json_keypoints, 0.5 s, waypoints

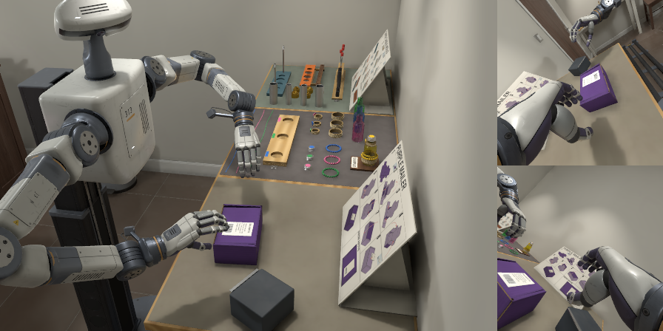R 382 -193 1002, 65 52 -56, 44 35 83, 60, tips 15 9 125, 21 84 126, 4 84 125, -13 85 122, -28 87 110. L 381 162 968, 7 -22 -97, -29 93 -23, 61, tips 15 -9 124, 21 -84 125, 4 -84 125, -12 -84 122, -27 -87 109. Base. Camera 674 -1061 1765, -19 83 -53, 98 20 -3
{"right": {"points": [304.9, -254.9, 1069.7, 364.9, -206.8, 969.1, 399.9, -178.5, 1035.6], "thumb": [14.9, 9.1, 124.7], "index": [20.7, 84.5, 125.8], "middle": [4.2, 84.4, 125.3], "ring": [-12.7, 84.5, 121.7], "little": [-27.9, 87.3, 109.6]}, "left": {"points": [372.7, 187.7, 1084.8, 369.3, 199.4, 958.8, 392.6, 124.3, 977.1], "thumb": [14.6, -8.6, 123.9], "index": [21.0, -83.9, 125.1], "middle": [4.1, -84.5, 125.4], "ring": [-12.3, -84.5, 122.0], "little": [-27.2, -86.6, 109.2]}, "base": [0.0, 0.0, 0.000]}

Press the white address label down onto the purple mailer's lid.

{"right": {"points": [304.2, -253.9, 1068.9, 364.2, -205.8, 968.4, 399.1, -177.6, 1034.7], "thumb": [15.0, 9.5, 124.6], "index": [20.7, 84.7, 125.8], "middle": [4.3, 84.3, 125.3], "ring": [-12.6, 84.4, 121.8], "little": [-27.7, 86.4, 109.6]}, "left": {"points": [373.0, 229.8, 1090.0, 369.8, 237.7, 963.7, 396.6, 164.4, 984.2], "thumb": [14.8, -8.1, 124.6], "index": [21.0, -84.7, 125.9], "middle": [4.2, -84.3, 124.7], "ring": [-12.3, -84.5, 121.9], "little": [-27.2, -86.5, 109.2]}, "base": [-0.1, 0.0, 0.000]}
